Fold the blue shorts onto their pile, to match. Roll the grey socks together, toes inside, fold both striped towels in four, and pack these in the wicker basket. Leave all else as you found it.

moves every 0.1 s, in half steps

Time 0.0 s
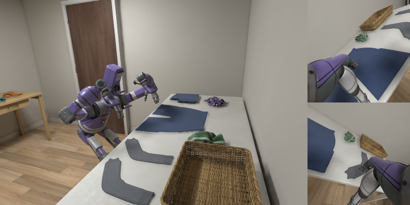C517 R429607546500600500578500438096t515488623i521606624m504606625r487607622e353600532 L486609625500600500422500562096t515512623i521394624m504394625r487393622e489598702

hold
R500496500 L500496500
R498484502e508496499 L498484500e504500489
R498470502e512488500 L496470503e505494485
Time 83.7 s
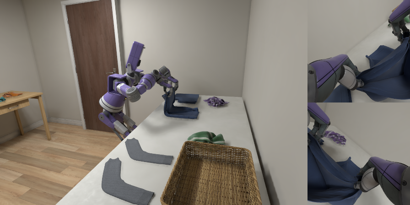C517 R526604644507600498598493480000t516536625i521551626m506550626r487547622e455585594 L543604691506600497412507546000t515465625i521450626m505450626r487453622e523590772

hold
hold
R511500496500500502500 L511500496500500502500
R525502491501500504500 L525502491503500504500
R542506484501500508500 L542506484503500506500
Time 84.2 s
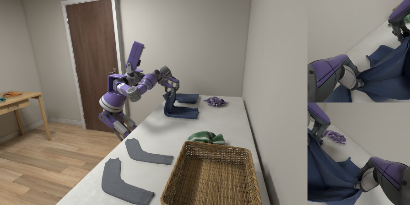C517 R529604643505600499598495480000t516536625i521551626m506550626r487547622e456585594 L546604690504600498411505546000t515465625i521450626m505450626r487453622e523590771

R553510480502500510500 L551510481503500508500
R557514478502500510500 L557514479504500509500
R557516479502500510500 L557516479506500509500
R555520480502500510500 L555520480506502509500
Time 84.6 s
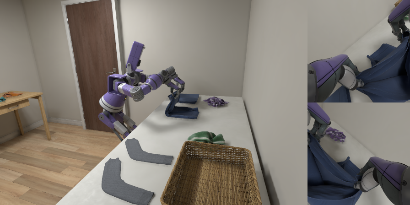C517 R540607638497600500598503480000t516536625i521551626m506550626r487547622e462586598 L557607685497600502411497546000t515465625i521450626m505450626r487453622e525590765

R553524480502500512500 L553524480506502509500
R551530481502500514500 L552530483506500511500
R548534483502500514500 L548534483506500513500
R546540484502500514500 L546538484506500513500
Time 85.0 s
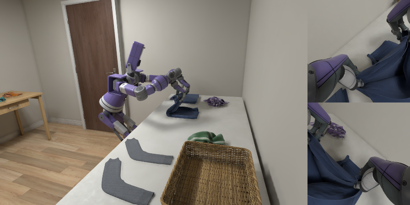C517 R550614635487599503597513480000t516536625i521551626m506550626r487547622e469586604 L567614682488599506413487547000t515465625i521450626m505450626r487453622e526590757

R544544484502500514500 L544542484506500513500
R540546487503500516500 L540546485508500513500
R538548487503500516500 L538548487509500515500
R536550487503500518500 L536550487509500515500
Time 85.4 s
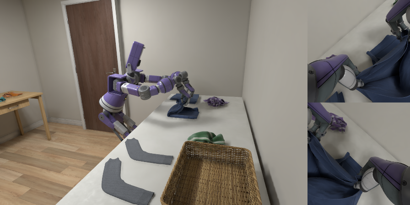C517 R558623632476597505595525481000t516536625i521551626m506550626r487547622e476587612 L575623679478597512415475546000t515465625i521450626m505450626r487453622e526590747

R532552488503500518500 L532552488509500515500
R528554489503500518500 L528556489509500517500
R526556489503502518500 L527556491509498517500
R521552492502502514500 L519554493508498513500
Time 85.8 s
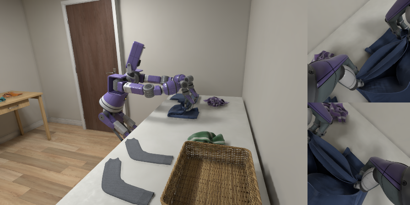C517 R564635630463592508590538481000t516536625i521551626m506550626r487547622e484587625 L581634677466592518418462543000t515465625i521450626m505450626r487453622e523588732

R513546496502500510500 L513548496505500507500
R507536495499500506500 L510534498503500504500
R504526497499500504500 L506524499503500504500
R502514498 L502514500
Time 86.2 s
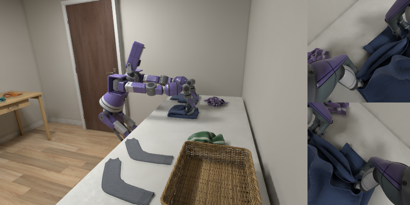C517 R565641630459591509589542481000t516537625i521551626m506550626r487547622e489586636 L582641677462590520420457543000t515465625i521450626m505450626r487453622e519585720

L500506500
hold
hold
hold
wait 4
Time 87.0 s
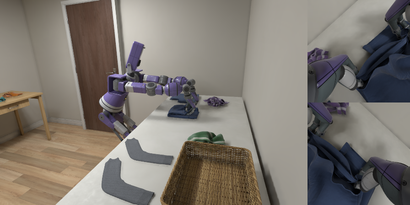C517 R565641630459591508589542481000t516537625i521551626m506550626r487547622e489586636 L582641677463591520420458542000t515465625i521450626m505450626r487453622e519585719

R502500498500500498500t504539480i497477489m499489494r500502500 L502500500498500498500t505462481i497523489m500511493r500498500
R504498497499500496500t502521491i499492496m498499497r500509501 L504498499497500496500t502479491i499508496m499500497r500492500
R504498497499500494500t500499498i500509499m497512500r499515501 L506498501497500494500t500500498i500489500m499487500r499484500
R504498497499500494500t499490499i499511499m496513500r500519501 L504500501497500494500t500508500i500484501m500482501r500483500
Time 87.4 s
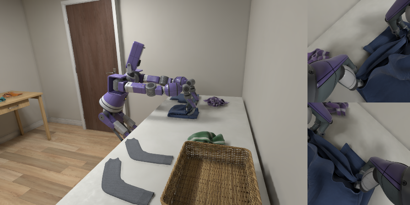C517 R566641629461592508590540481001t516538624i522554626m506554625r487555622e488587634 L583641676465592518419460543002t515463624i521447626m503446626r487446622e520587722

R504500497499500494500t499487500i499516499m498515500r500512500 L504500499497500494500t500512500i500481500m501485499
R504498497499500494500t499487501m499509500 L504498499497500494500i500489499m501492499r501493500
R504498497499500494500t500496500i500506500m500504499 L504498499497500494500t500504500i500497499m500499499
R506498497499500494500i500500501r500501499 L506498499497500494500i500502499
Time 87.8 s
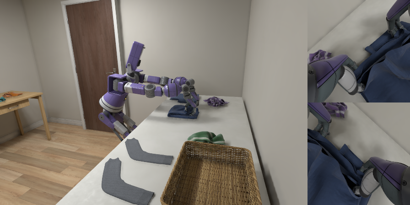C517 R566641628465593507591536481028t515525624i521569625m504568625r487567622e487589630 L584641676469593517417464544028t515474624i521431625m504432625r488433622e522590727

R509500494498500490500i500498500m500499500 L510498498497500492500i500502500
R513498492498500486500t500505500i500499500r500497500 L516498497494500489500t500495500i500501500r500504500
R518496489496500480500t501510499i500497499m500498500e484506468 L522498498491500481500t500491498i500502499m500501499
R524494486495500474500t501515497i500495499m500497499 L528494497488500476500t501488497i499504499m500502499e509514547
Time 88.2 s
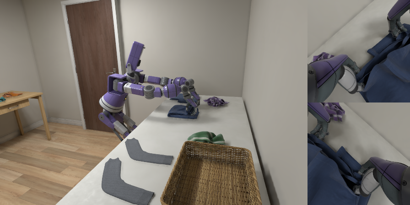C517 R569641627474596505594526480022t515530624i521567625m504567625r487565622e484590626 L587640676477596513415474545022t515470624i521433625m504433625r488435622e523592731

R526492485495500472500m500496499r500498500 L530490499485500474500t500493498r500502500
R526488485495500470500t500505499r500497500 L532484496485500474500t500499500i500501500
R520480486495500472500t499498501i500501500m500499500 L524482498486500476500t499510502i500497501m500499501r500496500
R512472490495500474500t499485503i500504501m500504501r500504500 L516474499488500478500
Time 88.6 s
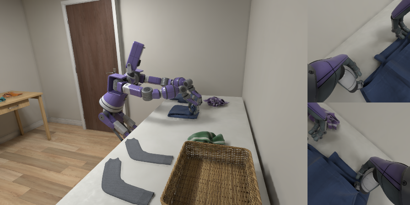C517 R575638624493600501598507479008t516539622i521562624m504563624r487562622e480592619 L594638675494600503412494547015t516465623i521435624m504435625r488437622e524594740

R499462494496500480500t499486503 L503462504491500481500i500498501
R490452500498500486500t499490502 L491452504494500487500t500503501
R484448501498500490500t500497500 L485450507495500493500
R480450502499500492500 L483450507497500494500
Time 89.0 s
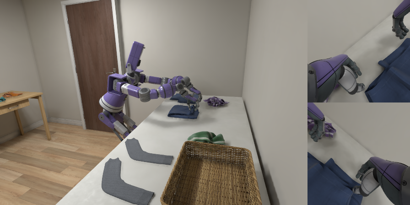C517 R574629623505600499598495479025t515526625i521566625m504567625r487567622e475592612 L593629675505600497412505547025t515473624i521433625m504434625r488433622e525595748

R476454502499500494500 L479452508497500494500
R474454503499500496500 L475452507
R470458505e482480477 L472458511500500498500
R467460506 L468460512
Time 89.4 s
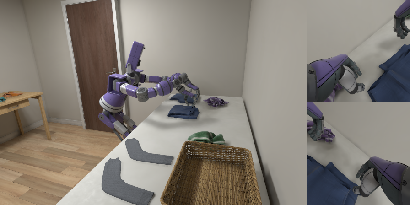C517 R569620624509600498597491479025t515526624i521566625m504567625r487567622e471589607 L588619677508600496412509547025t515473624i521433625m504434625r488433622e525593753

R461464507 L464464515
R459468507 L464468513e501484526
R461472507 L464474513
R467478508 L468480512
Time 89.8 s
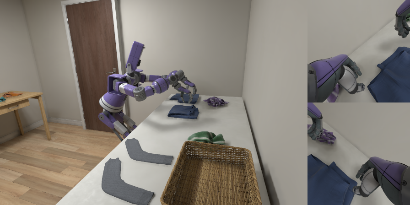C517 R561612625509600498597491479025t515526624i521566625m504567625r487567622e466587602 L581613680508600496412509547025t515473624i521433625m504434625r488433622e525590759

R474486505 L475486509
R482492503 L483490507
R490496502 L491494504
L496498501
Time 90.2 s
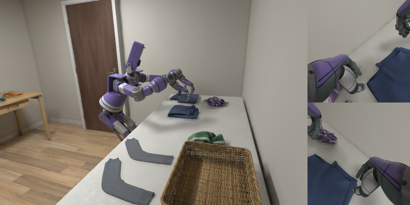C517 R557610626508600498597491479025t515526624i521566625m504567625r487567622e464586600 L577610681508600496412509547025t515473624i521433625m504434625r488433622e525590761

hold
hold
R483500505t500495500i500506500m500506500r500506500 L482502501t500505500i500495500m500495500r500495500
R463504511500500498500t500489500i500512500m500511500r500511500 L462504503500500498500t500511500i500489500m500489500r500489500
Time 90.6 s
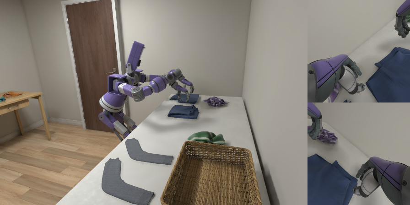C517 R555610627508600498597491479030t515524624i521569625m504570625r487570622e463586600 L574611681508600496412509547029t515475624i521431625m504431625r488430622e525590761

R440510517499500496500t500484500i500517500m500516500r501515500 L438510507497500496500t500516500i500484500m500484500r500488500
R427518521499500496500t500485500i500515500m500515500r501513500 L424518508t500516500i500485500m500484500r500486500
R423526522499500496500r500510500e445510467 L418528509498500498500i500490500r500489500
R424536520499500496500t500495500 L420534508497500496500e489522530
